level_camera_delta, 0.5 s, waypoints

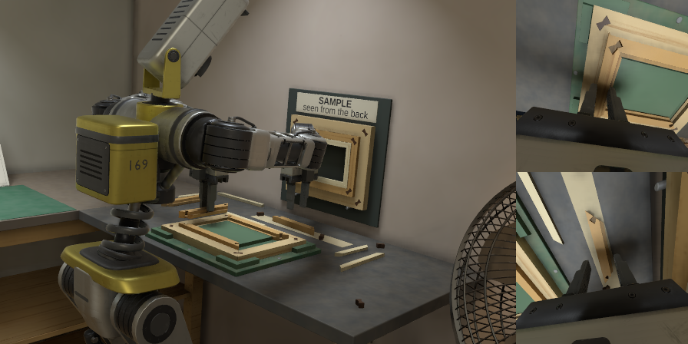R 142 406 1685, 0 100 0, 75 0 67, 43. L -112 397 1563, 0 100 0, 70 0 -71, 20. Base. Camera 1339, 1 19 98, 100 -7 0

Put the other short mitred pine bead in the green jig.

R499535499500501500500 L501516500500500500480 B500500500
